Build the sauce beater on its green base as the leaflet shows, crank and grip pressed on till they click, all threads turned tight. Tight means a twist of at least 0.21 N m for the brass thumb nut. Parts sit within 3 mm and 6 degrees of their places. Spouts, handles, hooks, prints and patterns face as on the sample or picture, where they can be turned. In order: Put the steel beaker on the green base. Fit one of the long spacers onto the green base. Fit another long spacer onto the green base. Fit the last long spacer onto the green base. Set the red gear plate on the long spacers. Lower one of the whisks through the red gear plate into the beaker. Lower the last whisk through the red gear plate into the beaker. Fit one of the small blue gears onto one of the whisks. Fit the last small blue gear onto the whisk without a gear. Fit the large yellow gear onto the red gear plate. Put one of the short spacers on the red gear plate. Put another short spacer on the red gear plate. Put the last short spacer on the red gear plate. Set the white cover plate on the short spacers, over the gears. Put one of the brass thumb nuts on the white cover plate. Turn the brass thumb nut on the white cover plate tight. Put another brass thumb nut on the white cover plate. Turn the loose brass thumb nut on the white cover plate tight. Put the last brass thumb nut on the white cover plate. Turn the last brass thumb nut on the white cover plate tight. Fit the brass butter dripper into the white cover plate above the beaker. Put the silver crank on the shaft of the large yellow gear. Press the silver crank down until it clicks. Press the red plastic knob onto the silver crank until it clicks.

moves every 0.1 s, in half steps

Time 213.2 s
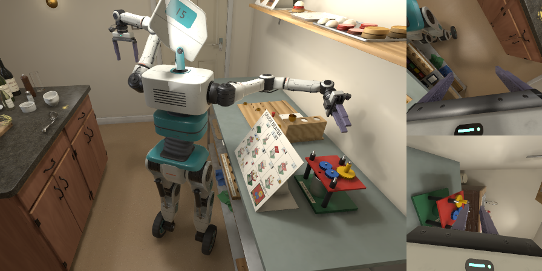C535 R652638466501532405490406468032e582622559 L370614637500600500406500533128e432560597

R499500504 L496502499 B500500543
R499500506 B500500555
B500500564
R499498502 L498500499 B500500568
B500500569
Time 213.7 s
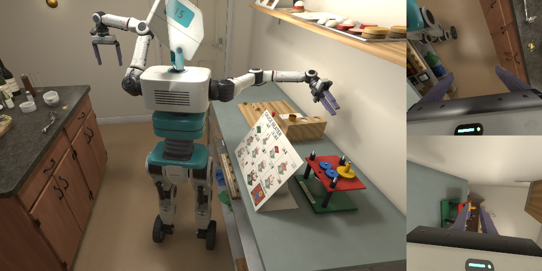C535 R659638509522532408497406467032e570622585 L346615615500600500401500512128e415560589

B500500567
B500500562
B500500552
B500500540
R502502497 L502498501 B500500526
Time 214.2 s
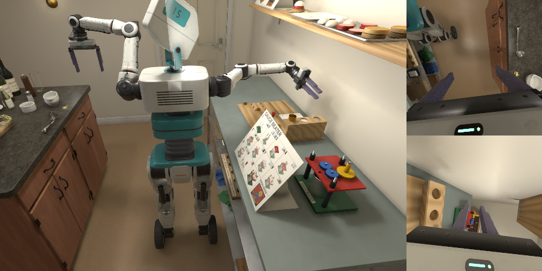C535 R656637552541532415504406467032e553622607 L328615587500600500401500490128e401560577

L503498502 B501500511
R504502495 B507500501
B518500499
B532500500
B544500500
